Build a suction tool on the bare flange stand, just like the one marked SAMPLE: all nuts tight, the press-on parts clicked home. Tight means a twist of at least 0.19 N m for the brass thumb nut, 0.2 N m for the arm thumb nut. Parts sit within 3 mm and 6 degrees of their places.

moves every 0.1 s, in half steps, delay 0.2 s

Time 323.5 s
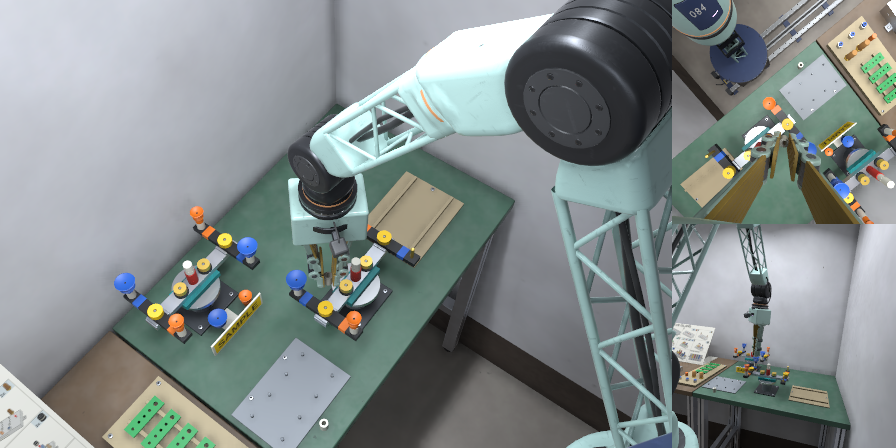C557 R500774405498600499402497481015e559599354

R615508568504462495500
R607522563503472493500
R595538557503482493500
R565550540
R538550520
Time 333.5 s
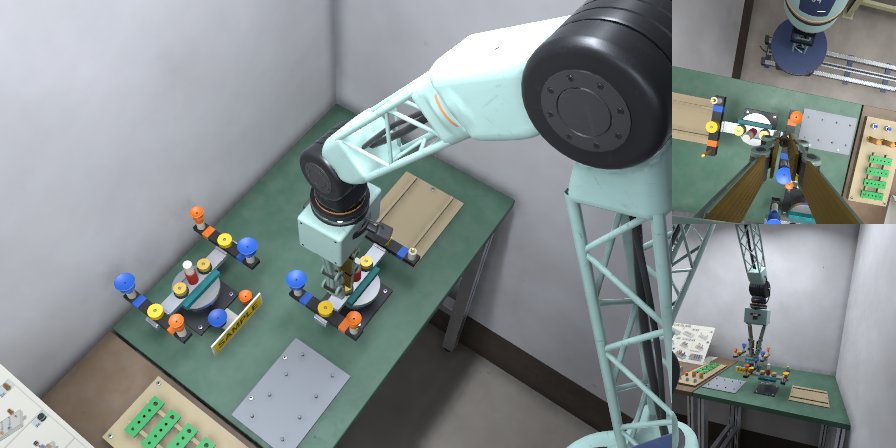C557 R500774401499600497443497418015e557598349

R522504630506528498500
R523510629506526498500
R523524621506520498500
R519540605506512498500
R513550573506506498500
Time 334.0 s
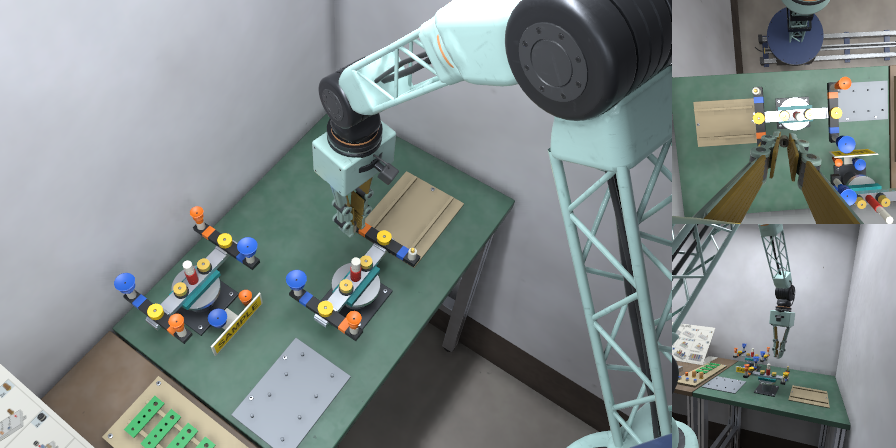C557 R506775434499600498424498435015e558605368

R508550540
R503534515
R502516503
hold
hold
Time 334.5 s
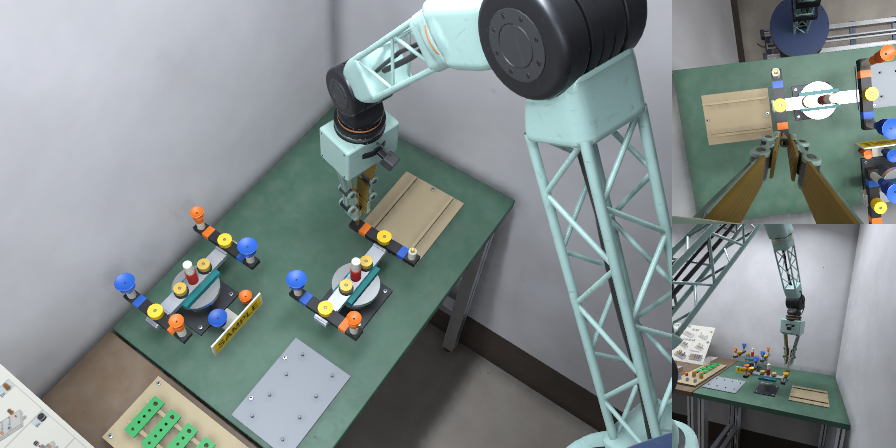C557 R509785447500600499422499438015e555614382

hold
R498502501
R500504500
R500508500
R500510500
R500510500
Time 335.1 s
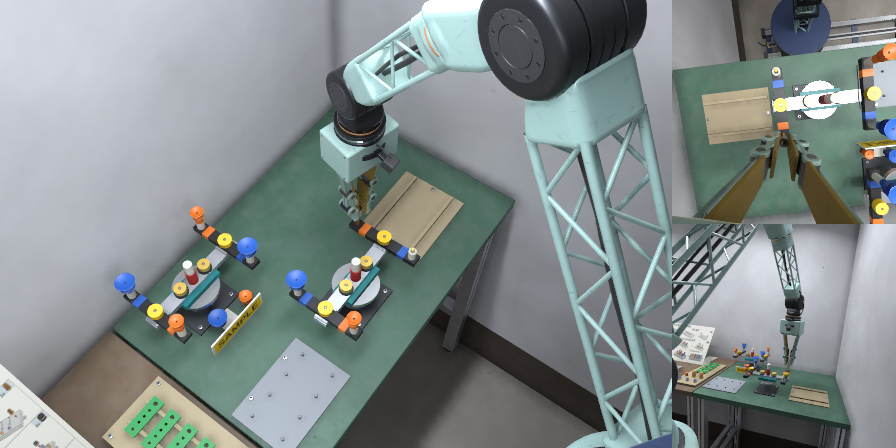C557 R509786447500600500422500438015e554614382

R500510500
R500510500
R500512500
R500510500
R500510500
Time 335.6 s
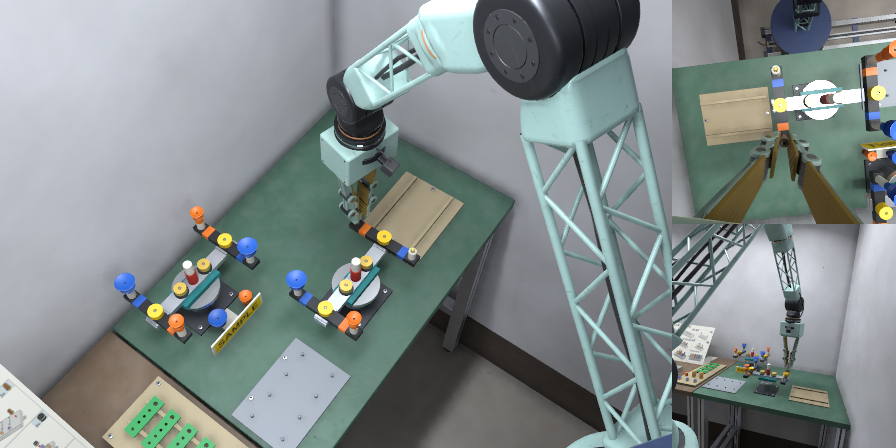C557 R509788447500600500422500438015e553615383

R500510500
R500512500
R500512500
R500512500
R500510500
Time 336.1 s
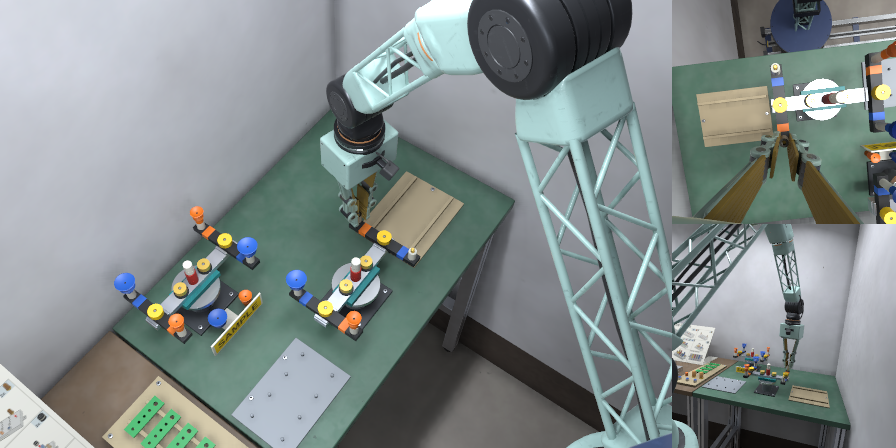C557 R509791447500600500422500438015e552617385

R500510500
R500508500
R500506500
hold
R500502500
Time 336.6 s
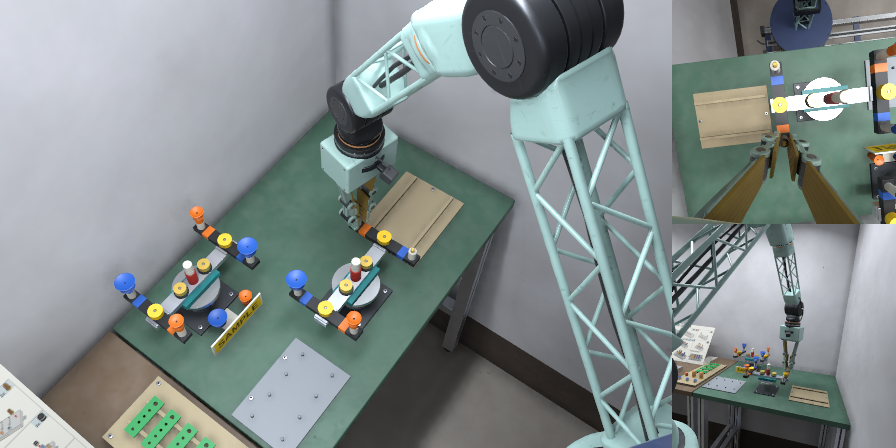C557 R509794447500600500422500438015e551618386

hold
hold
R500502500500500500510
R500502500500500500508
hold
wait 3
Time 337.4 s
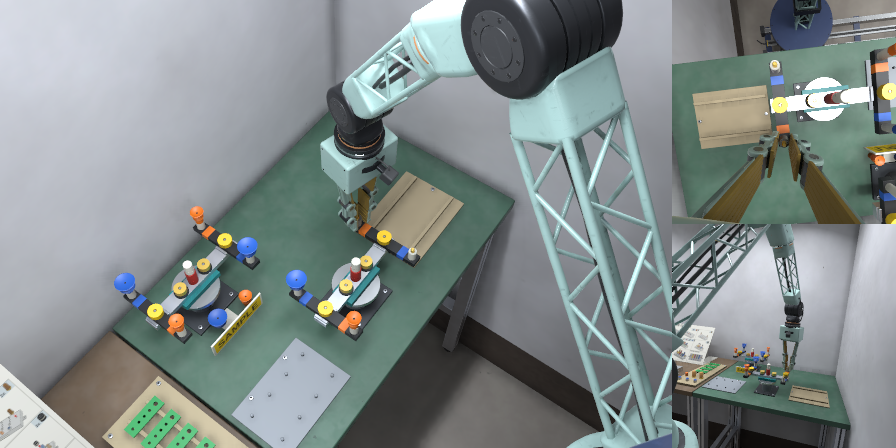C557 R509794447500600500422500438024e551618386

R500490500
R500470500
R494444494500500500530
R483422489
R459424475
R427446455500498500500
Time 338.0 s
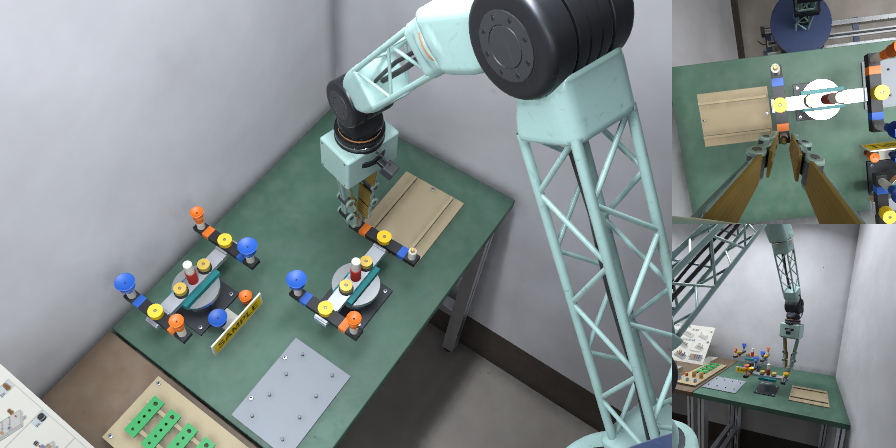C557 R508786446500600500422500438030e554613380

R402476440499496498500
R393494434499494498500
R392500435498494501500
R392502432497494502500
R392502432497494502500
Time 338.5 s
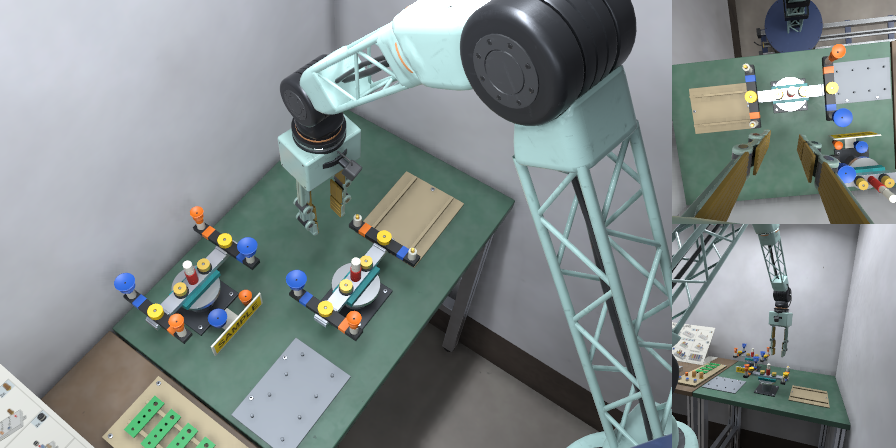C557 R486776433501600501424501436054e544612369

R392502432498494504500
R393502434498494504500
R393502434498492504500
R392508435
R396518435499494503500
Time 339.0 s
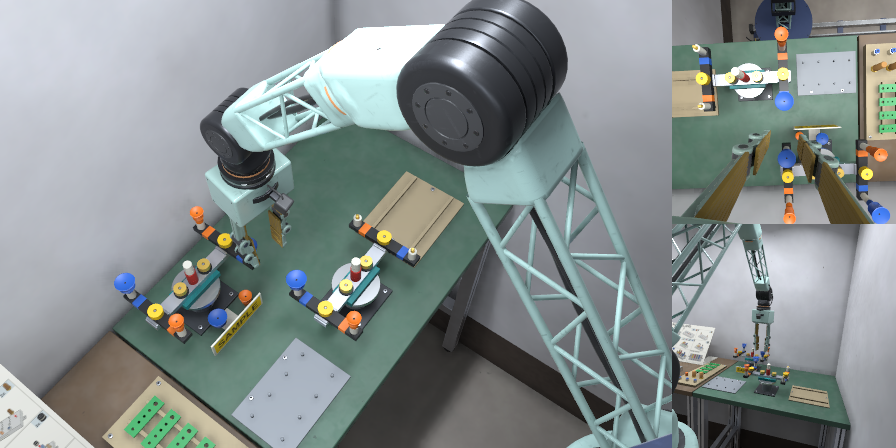C557 R459776416501600501427501432054e529616361

R414546447
R442584464498496504500
R470610484
R488618493
R499604498
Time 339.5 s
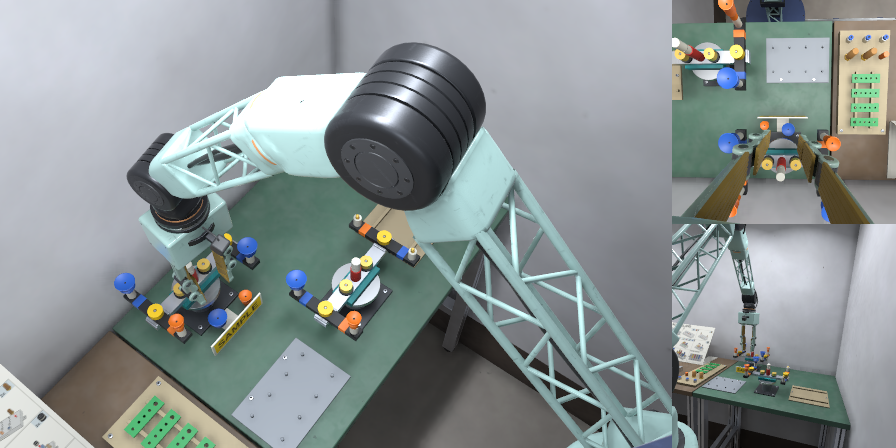C557 R437788402502600501430502428054e512628359

R501584502
R501556502
R501528502
R500508500
hold
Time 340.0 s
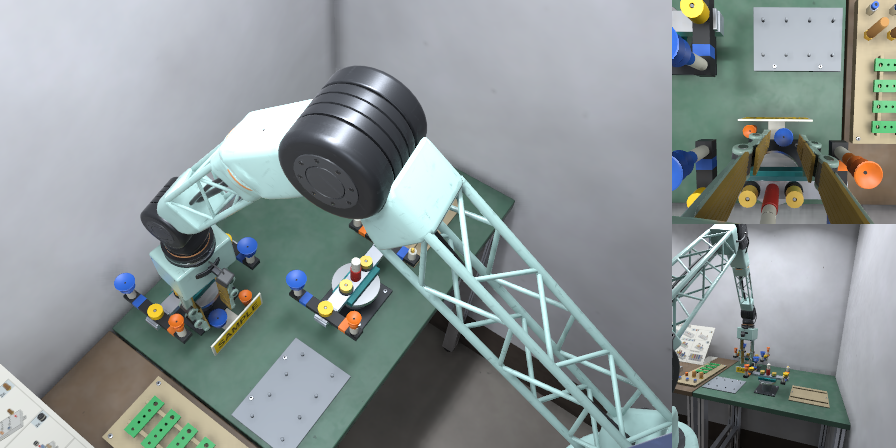C557 R437810402501600500430500428054e504636363

R500502500
hold
hold
R502514499
R502526499
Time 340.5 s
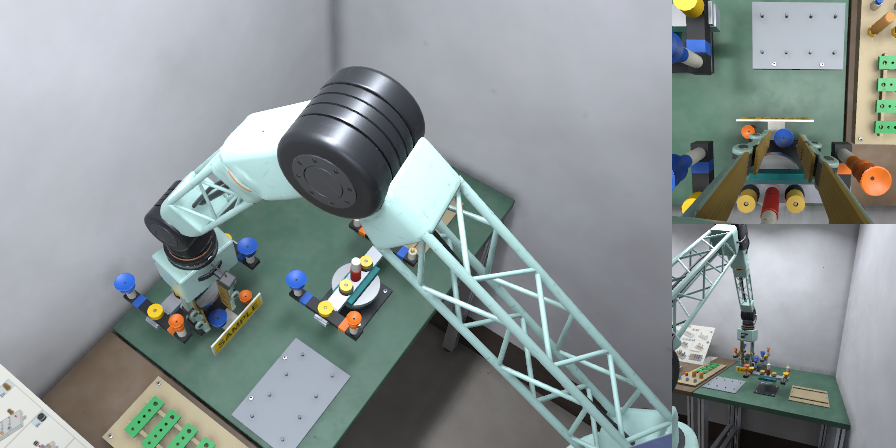C557 R437811402500600500430500428054e504637364

R500530500
R500522500
R500512500
hold
hold
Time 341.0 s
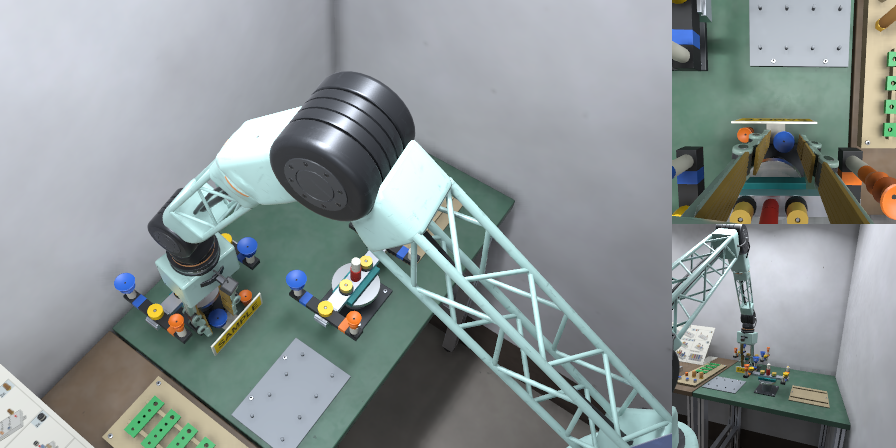C557 R437816402500600500430500428054e501640365

R500500500500500500482
R500500500
hold
hold
hold
hold
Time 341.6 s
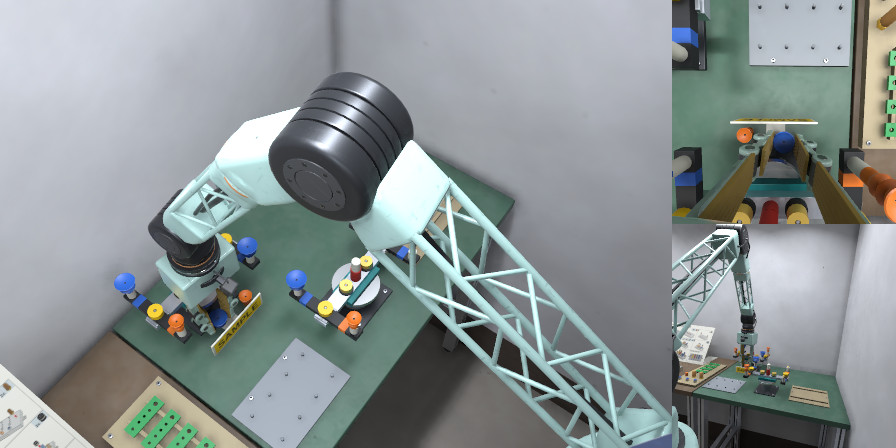C557 R437816402500600500430500428038e501640365

hold
R507496500
R514490500
R516484499
R510482501
R506478501
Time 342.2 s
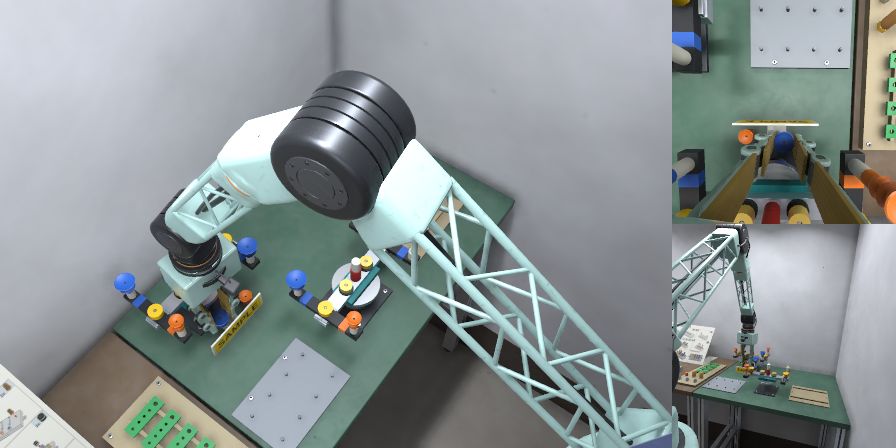C557 R438816402500600500430500428036e502639365

R503478501
R500478500
R500478500
R500476500
R500474500
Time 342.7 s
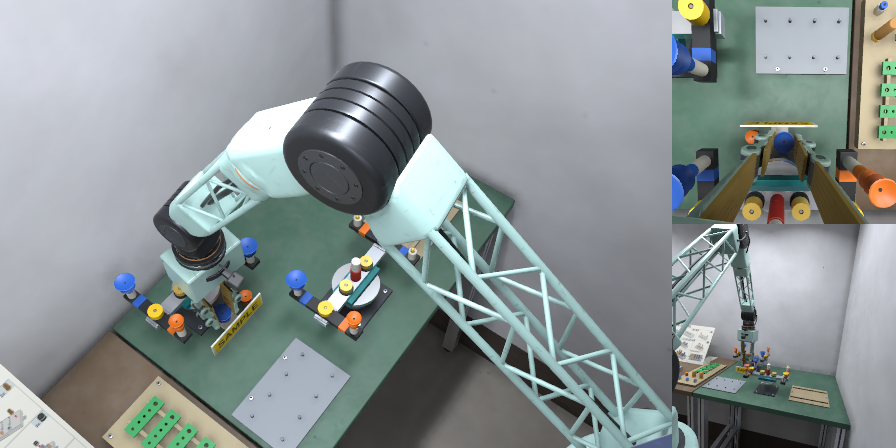C557 R440810402500600500430500428036e506634363

R500466500
R500450500
R500420500499502498500
R504398502
R523388506499504498500
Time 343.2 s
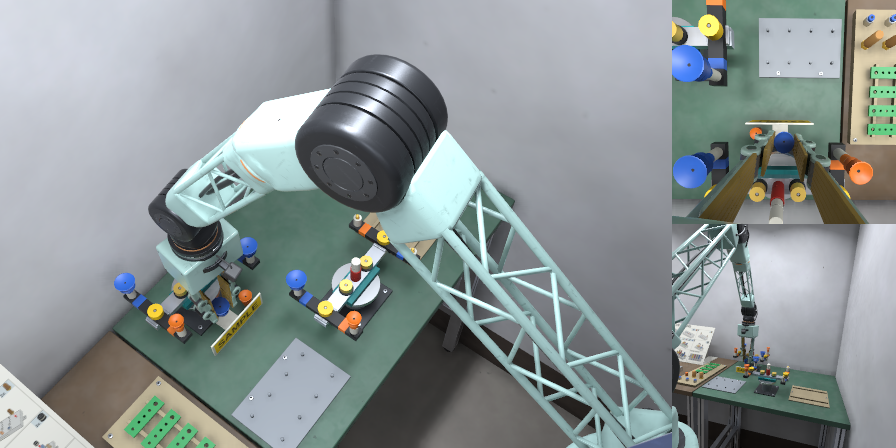C557 R440799402500600500430500429036e512628360

R545392511499506498500
R575412519499508498500
R602440526499510498500
R619472531499510498500
R625490532498510497500
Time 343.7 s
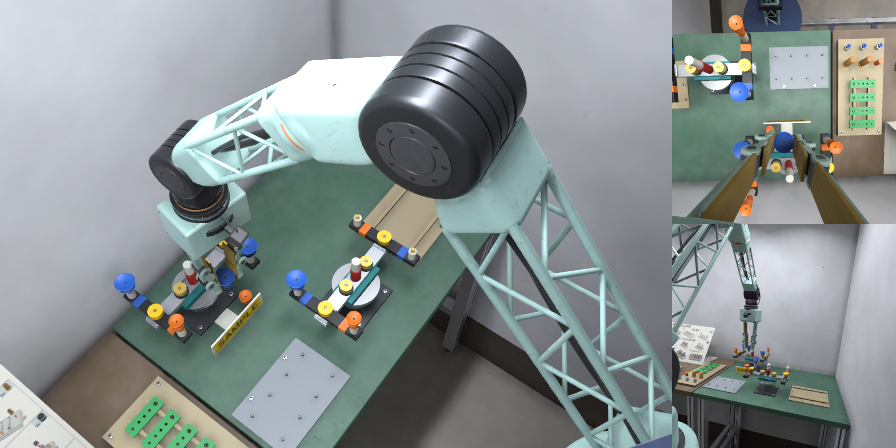C557 R449775404499600500427500432036e527615355

R626498534499510496500
R628500533499510496500
R629500532499510496500
R628502533499510496500
R628502533499510496500
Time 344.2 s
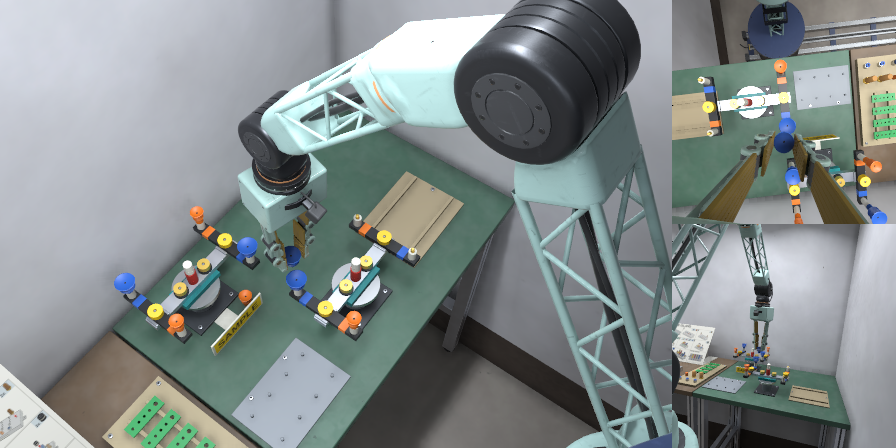C557 R484771413498600500421498439036e551604357

R628500533501510494500
R626504534501510494500
R625508529501510494500
R618524529
R604538527501504494500
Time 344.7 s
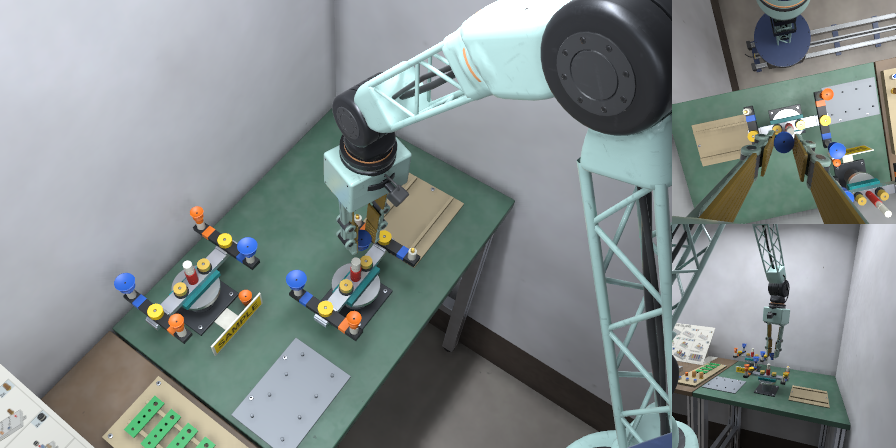C557 R516771422498600499415498447036e568599360

R573550519
R540550509
R516534502
R506518501501500494500
hold
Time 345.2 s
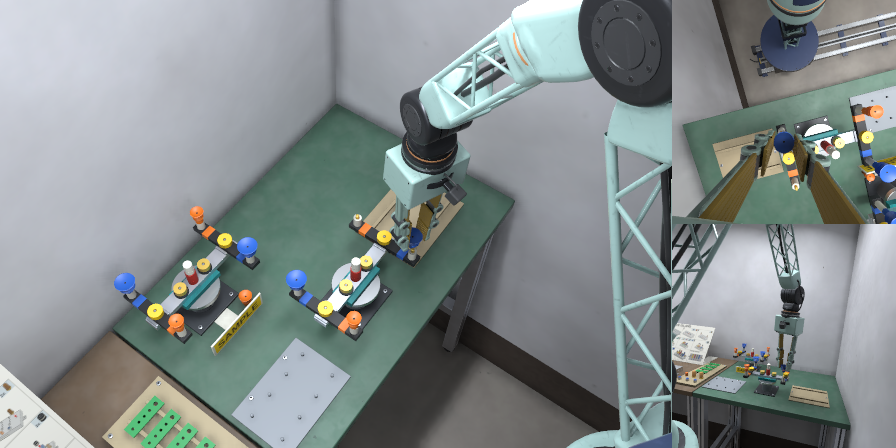C557 R535781427498600499414498449036e572601368

hold
hold
hold
R500506500
R502512499
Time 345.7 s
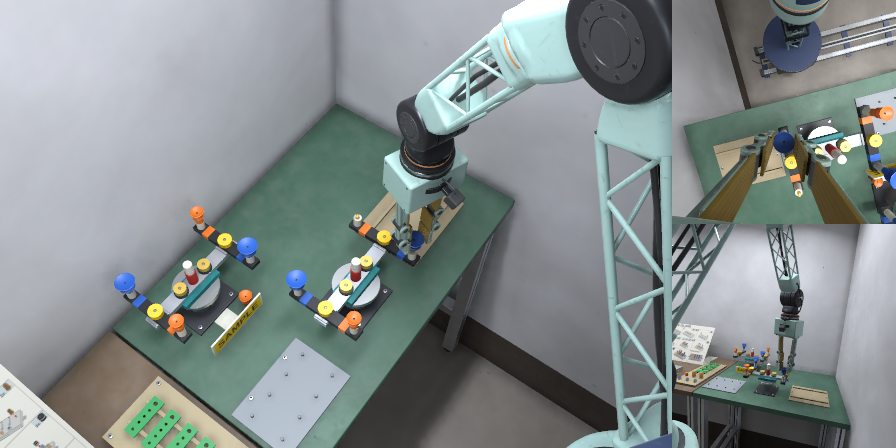C557 R536782427500600500414500449038e571601368

R500514500
R500512500
R500508500
R500504500
hold
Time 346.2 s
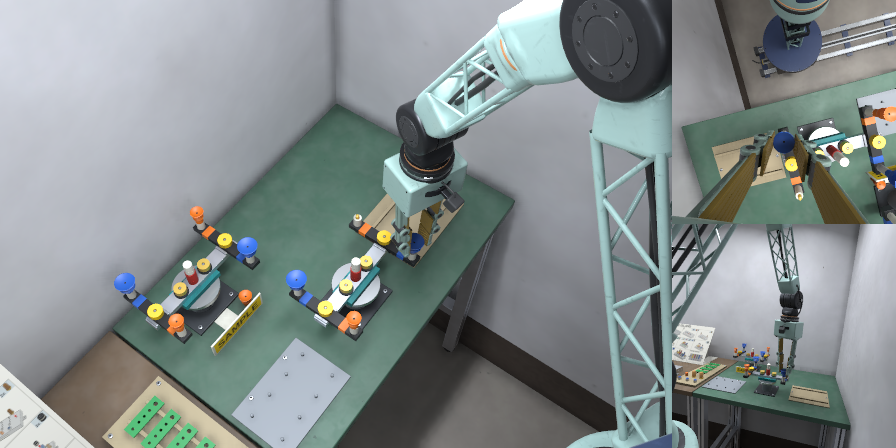C557 R536785427500600500414500449038e570602370

hold
R500500500500500500490
R500500500500500500490
R500500500500500500490
hold
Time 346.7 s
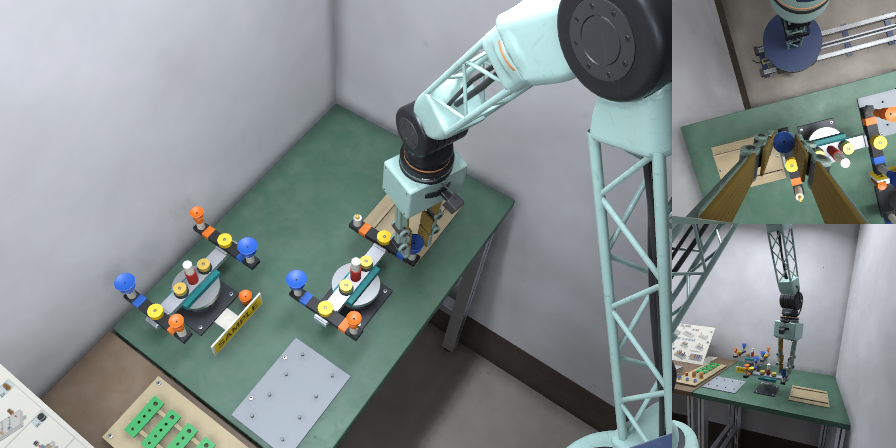C557 R536785427500600500414500449038e569603370

R500502500
R500508500
R500512500
R500516500
R500518500
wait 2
R500506500
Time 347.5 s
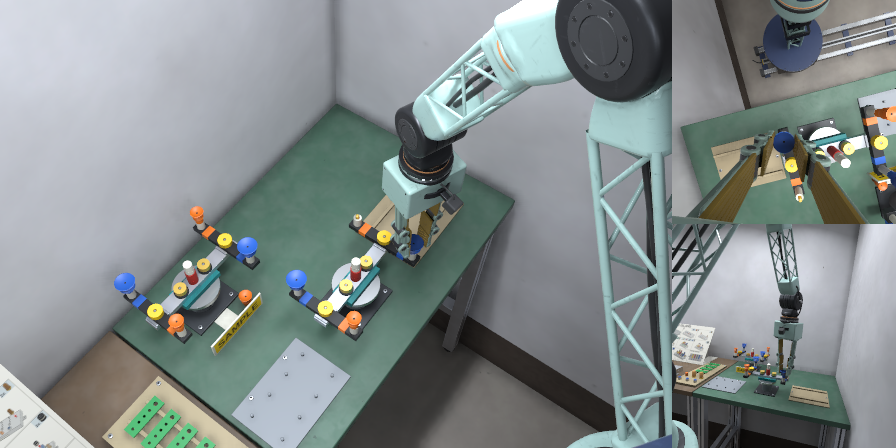C557 R536785427500600500414500449037e569603371

R500498500
R502496499
hold
hold
R500500500
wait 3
R500500500500500500510
hold
hold
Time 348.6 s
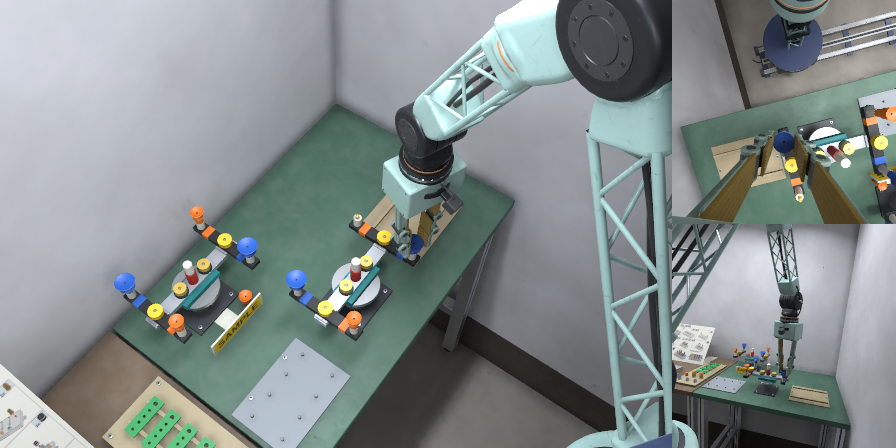C557 R536785427500600500414500449037e569603370

hold
R500492500
R500472500
R485454496500500500486
R450454490500498500500
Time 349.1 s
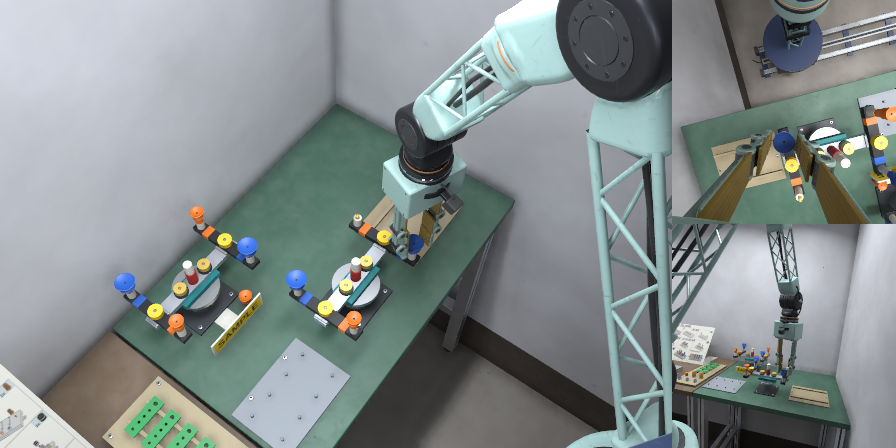C557 R536784427500600500414500449047e570602368

R414466483501496497500
R392486478506490494500
R380498475509484492500
R371502473510482493500
R369502472510480493500
